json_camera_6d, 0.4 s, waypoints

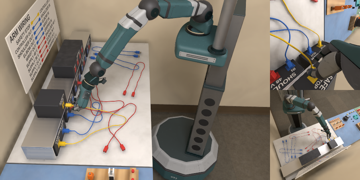R -305 76 1230, -70 31 65, 1 91 -42, 8, tips 15 31 125, 16 63 126, 6 44 74. Base. Camera 1814, 1 -75 -66
{"arm": {"position": [-0.305, 0.076, 1.230], "rotation": [0.717, 0.292, 0.633, 0.006, 0.905, -0.425], "gripper": 0.008, "thumb": [0.015, 0.031, 0.125], "index": [0.016, 0.063, 0.126], "middle": [0.006, 0.044, 0.074]}, "base": [0.000, 0.000, 0.000]}

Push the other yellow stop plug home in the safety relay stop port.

{"arm": {"position": [-0.305, 0.076, 1.230], "rotation": [0.717, 0.292, 0.633, 0.004, 0.906, -0.423], "gripper": 0.000, "thumb": [0.015, 0.039, 0.125], "index": [0.017, 0.054, 0.126], "middle": [0.006, 0.043, 0.074]}, "base": [0.000, 0.000, 0.000]}
